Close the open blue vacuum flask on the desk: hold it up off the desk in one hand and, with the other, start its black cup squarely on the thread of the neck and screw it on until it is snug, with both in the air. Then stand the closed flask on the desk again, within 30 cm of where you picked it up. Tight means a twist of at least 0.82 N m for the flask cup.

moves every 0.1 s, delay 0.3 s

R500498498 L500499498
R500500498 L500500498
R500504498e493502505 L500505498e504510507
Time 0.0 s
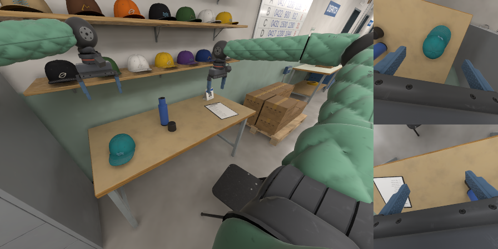C535 R544570441500600500419500442110e637508353 L410553380500600500419500442110e344514272

R500511498e493510505 L499511498e504517507
R501517498e493516505 L499518499e504523507
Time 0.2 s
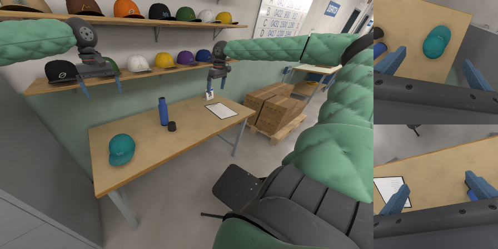C535 R544570441500600500419500442110e637508353 L411553380500600500419500442110e344514272

R500522498e493518505 L500522499e503526507
R500524498e493519506 L500525498e503527507
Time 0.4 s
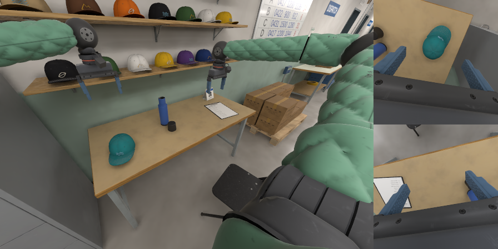C535 R544570441500600500419500442110e637507353 L410553380500600500419500442110e344513273

R500522498e493518506 L500522498e503526506
R501519498e493517505 L500519498e503524506
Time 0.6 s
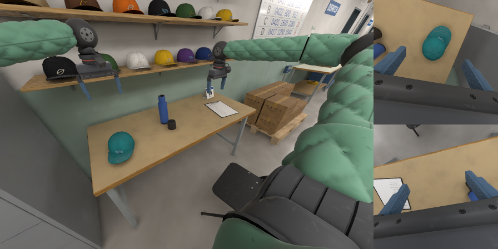C535 R544571441500600500419500442110e637508353 L410554380500600500419500442110e344514273

R501518498e493517505 L500519498e504524506
R500518498e493518505 L500519498e504525506
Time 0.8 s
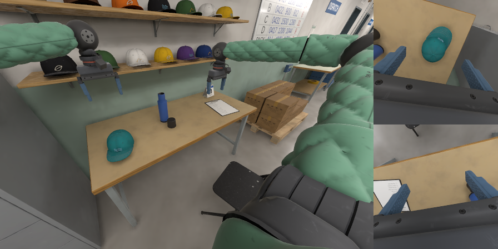C536 R544572441500600500419500442110e637508353 L410555380500600500419500442110e344515272

R500519498e493518505 L500519498e504526506
R500521498e493519505 L500521499e503526506
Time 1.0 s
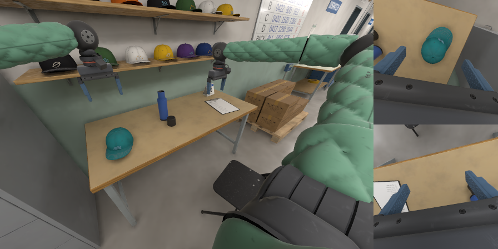C535 R544572441500600500419500442110e637508353 L410555380500600500419500442110e344515273

R500520498e493518505 L500521499e503525506
R500518498e493517505 L500518498e503524506
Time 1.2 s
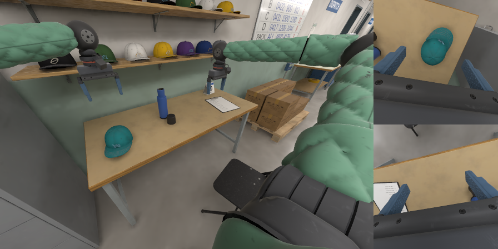C535 R544572441500600500419500442110e637508354 L410554380500600500419500442110e344515273

R500517498e493517505 L500518498e503524506
R500518498e493517505 L499519498e503524506
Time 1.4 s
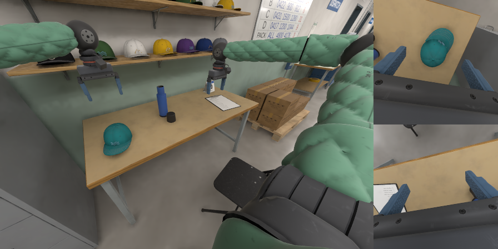C536 R544572441500600500419500442110e637508354 L410555380500600500419500442110e344515273

R500519498e493518505 L499520498e503524506
R500517499e493517505 L500517499e504523506
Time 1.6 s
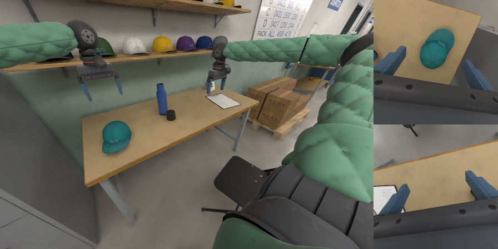C536 R544572441500600500419500442110e637508354 L410554380500600500419500442110e344515273

R501512499e493515504 L500512499e505521506
R501506498e493508504 L500506498
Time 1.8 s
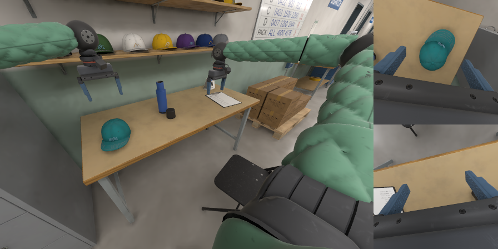C535 R544572441500600500419500442110e637508354 L410555380500600500419500442110e344515273

hold
hold
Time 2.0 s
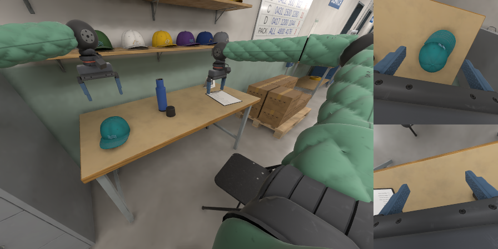C535 R544571441500600500419500442110e637507354 L410554380500600500419500442110e344513273

hold
hold
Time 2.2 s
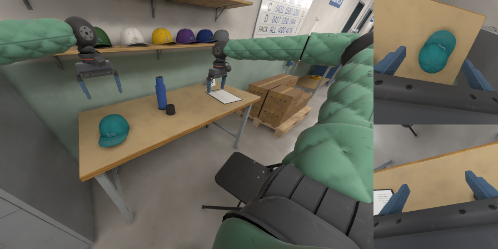C536 R544570441500600500419500442110e637507353 L410552380500600500419500442110e344513273

hold
L501502501498505505500
